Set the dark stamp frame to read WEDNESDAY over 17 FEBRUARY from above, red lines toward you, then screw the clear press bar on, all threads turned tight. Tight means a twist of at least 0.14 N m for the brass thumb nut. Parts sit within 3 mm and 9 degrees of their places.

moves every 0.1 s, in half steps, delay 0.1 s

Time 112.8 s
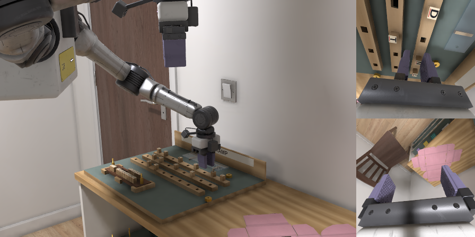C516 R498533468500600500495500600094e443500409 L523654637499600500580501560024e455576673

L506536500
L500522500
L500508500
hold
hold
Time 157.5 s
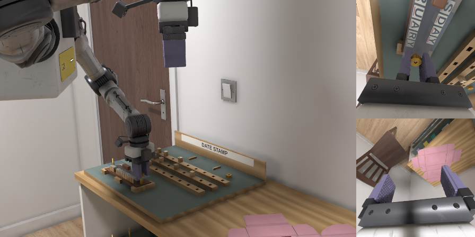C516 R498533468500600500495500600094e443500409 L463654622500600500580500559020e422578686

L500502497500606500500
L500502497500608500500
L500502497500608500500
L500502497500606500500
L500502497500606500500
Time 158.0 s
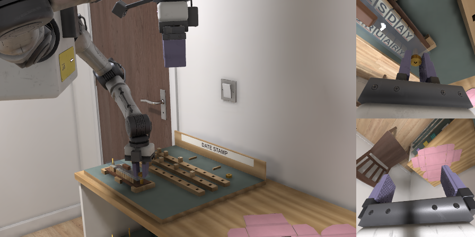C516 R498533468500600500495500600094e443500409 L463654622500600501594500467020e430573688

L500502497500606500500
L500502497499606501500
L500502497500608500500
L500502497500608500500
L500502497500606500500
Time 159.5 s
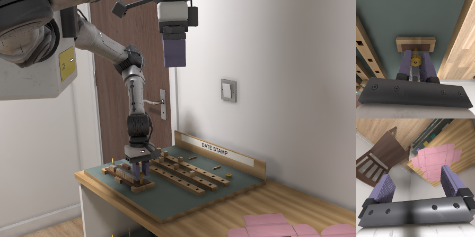C516 R498533468500600500495500600094e443500409 L463654622500600500411500455020e450560688

L501500499500500500509
hold
hold
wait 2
L499502501500494500500
L499502501500474500500
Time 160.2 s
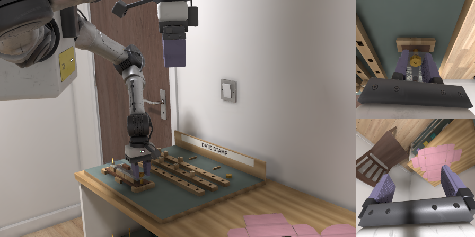C516 R498533468500600500495500600094e443500409 L463654622500600500411500455029e451560687

L500500500500448500500
L499500499500422500500
L499500499500404500500
L499500501500396500500
L500500503500394500500
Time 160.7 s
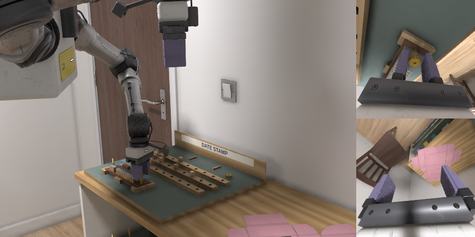C516 R498533468500600500495500600094e443500409 L463654621500600500456500410029e445564688

L500500500500394500500
L500500500500396500500
L500500500500396500500
L500500500500394500500
L500500500500394500500
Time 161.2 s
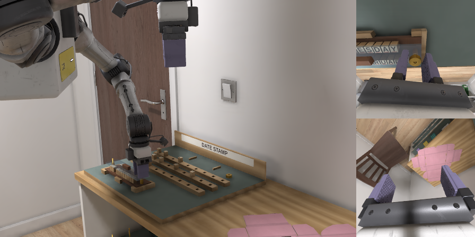C516 R498533468500600500495500600094e443500409 L463654622500600500550500413029e437569689

L500500500500396500500
L500500500500396500500
L499500499500394500500
L499500499500394500500
L500500500500396500500e477516494
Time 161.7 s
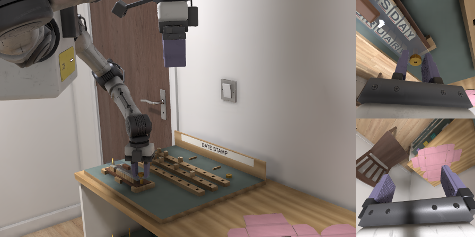C516 R498533468500600500495500600094e443500409 L462654622500600500600500493029e429573688

L501500499500396500500
L501500499500394500500
L499502499500394500500
L499500501500396500500
L501500501500394500500
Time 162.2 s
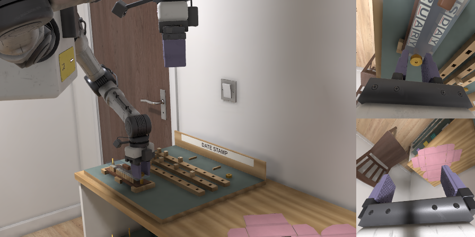C516 R498533468500600500495500600094e443500409 L463654622500600500562500579029e422578686

L500500500500394500500
L500500500500396500500
L500500500500400500500e470520484
L500500500500416500500
L500500500500440500500
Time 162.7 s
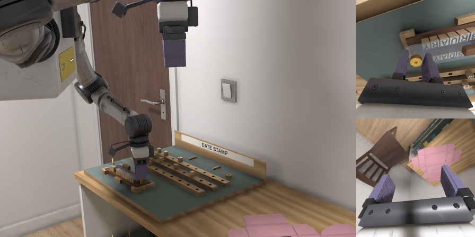C516 R498533468500600500495500600094e443500409 L463654622500600500472500596029e413584682

L500500500500468500500
hold
hold
L500500500500500500500
hold
L500500500500500500471
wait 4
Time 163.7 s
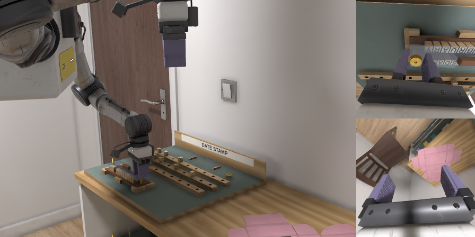C516 R498533468500600500495500600094e443500409 L463654622500600500453500588029e410586681

hold
hold
hold
L501500499500504500500
L501500499500526500500
L501500499500552500500
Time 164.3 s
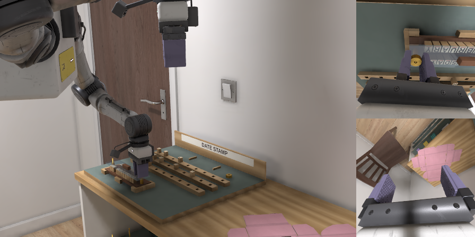C516 R498533468500600500495500600094e443500409 L463654622500600500454500589020e410586681

L501500499500578500500
L501500499500596500500
L501500499500604500500
L501500499500604500500
L501500499500604500500
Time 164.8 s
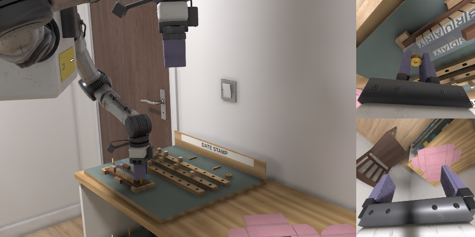C516 R498533468500600500495500600094e443500409 L463654622500600500524500597020e417581684

L501500499500604500500
L501500499500604500500
L501500499499604499500
L501500499499604499500e534478509
L501500499500604500500
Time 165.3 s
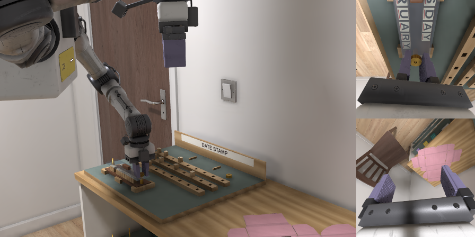C516 R498533468500600500495500600094e443500409 L463654622500600500594500535020e425576687

L501500499500604500500
L501500499500604500500
L501500499500606500500
L501500499500606500500
L501500499500604500500
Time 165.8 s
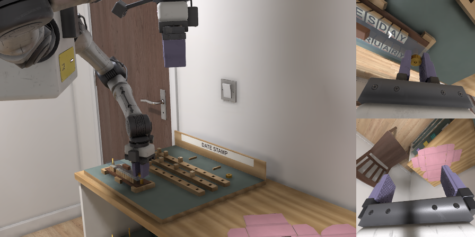C516 R498533468500600500495500600094e443500409 L463654622500600500582500443020e433571689

L501500499500604500500
L501500499500604500500
L501500499500604500500
L501500499500604500500
L501500499500604500500e535478496
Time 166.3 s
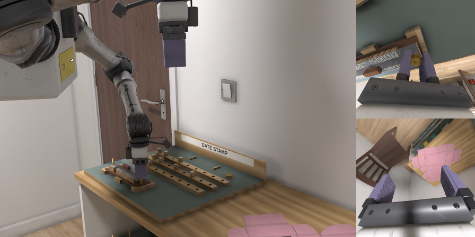C516 R498533468500600500495500600094e443500409 L463654622500600500500500400020e440567689

L501500499500604500500
L500500497500600500500
L501500499500582500500
L500500497500560500500
L501500499500532500500
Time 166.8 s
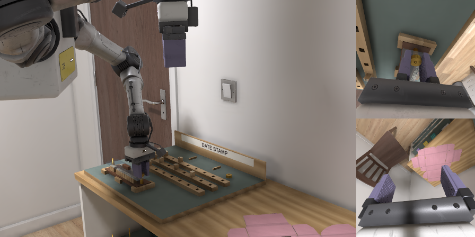C516 R498533468500600500495500600094e443500409 L463654622500600500421500438020e449562688

L500500497500512500500
hold
hold
L501500499500498500510
L501500499500498500509
hold
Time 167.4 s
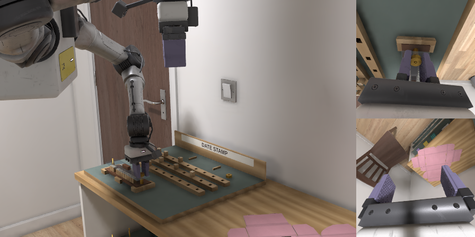C516 R498533468500600500495500600094e443500409 L463654622500600500413500450020e450561687

hold
L499500499500500500500
hold
L500500500500486500500
L500500500500462500500
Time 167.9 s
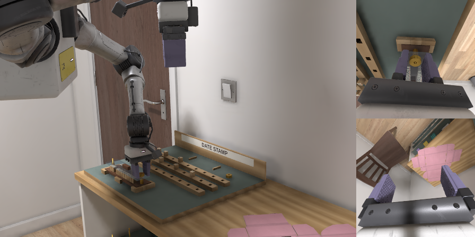C516 R498533468500600500495500600094e443500409 L463654622500600500414500449029e450561687

L499502501500434500500
L500500500500412500500
L500500500500398500500
L500500500500394500500
L499500501500394500500
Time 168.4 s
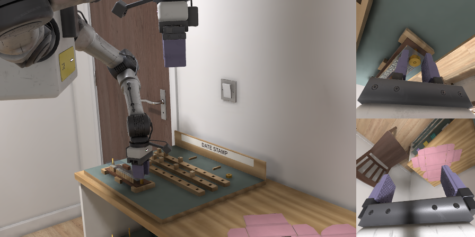C516 R498533468500600500495500600094e443500409 L463654622500600500470500405029e444564688

L500500500500396500500
L500500500500396500500
L500500500500396500500
L500500500501394499500
L500500500501394499500
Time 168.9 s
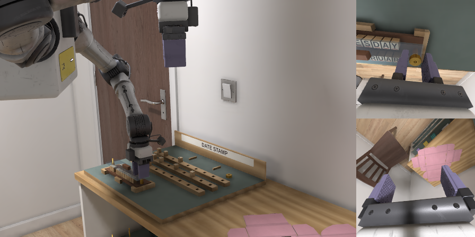C516 R498533468500600500495500600094e443500409 L463654622500600500562500421029e436569689

L500500500500396500500
L500500500500396500500
L500500500500394500500
L499502499500394500500e477516494
L500500500500396500500
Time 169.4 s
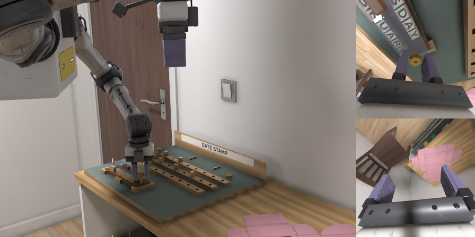C516 R498533468500600500495500600094e443500409 L462654622500600500600500508029e428574688

L503500500500396500500
L500500500500394500500
L500500500500394500500
L500500500500396500500
L500500500500396500500
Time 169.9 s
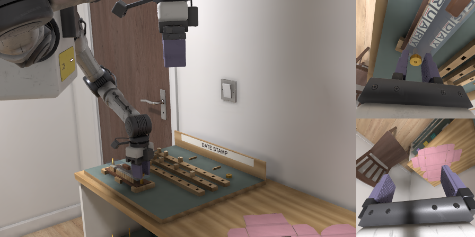C516 R498533468500600500495500600094e443500409 L463654622500600500550500587029e421579686

L500500500500394500500
L499500499500394500500
L499502499500406500500e470520484
L500502500500428500500
L501500501501454499500
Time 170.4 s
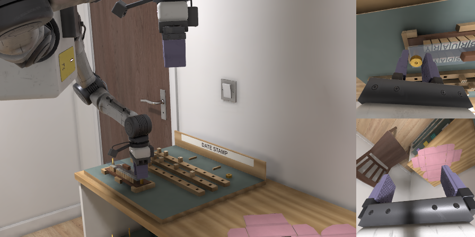C516 R498533468500600500495500600094e443500409 L462654622500600500461500592029e411585681

L500500500500480500500
L500500500500496500500
hold
hold
L500500500500500500471
hold
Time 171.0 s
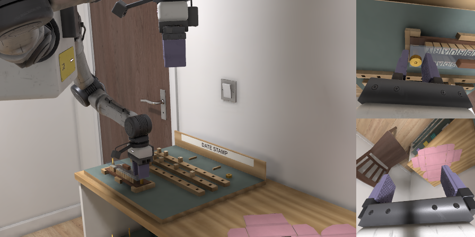C516 R498533468500600500495500600094e443500409 L463654622500600500449500586029e409587680

hold
hold
hold
hold
L500500497500514500500
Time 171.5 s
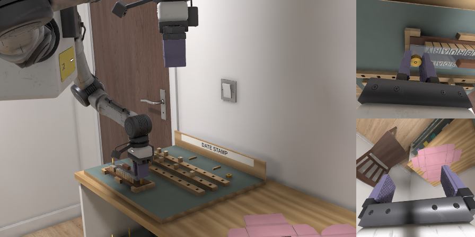C516 R498533468500600500495500600094e443500409 L463654622500600500448500586020e409586680

L500500497500540500500
L500500497500566500500
L500500497500588500500
L500500497500600500500
L500500497500604500500
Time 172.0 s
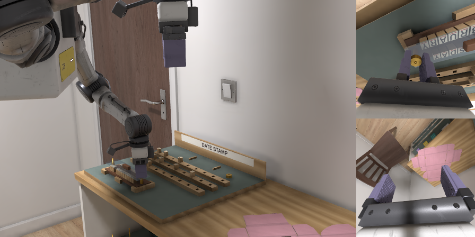C516 R498533468500600500495500600094e443500409 L463654622500600500500500600020e414584683

L500500497500604500500
L501500499500604500500
L501500499500604500500
L501500499500604500500
L501500499500604500500
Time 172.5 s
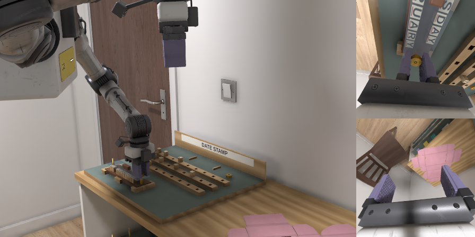C516 R498533468500600500495500600094e443500409 L463654622500600500582500557020e423578686

L501500499500604500500
L501500499500604500500
L501500499500604500500e534478506
L501500499500604500500
L501500499500604500500
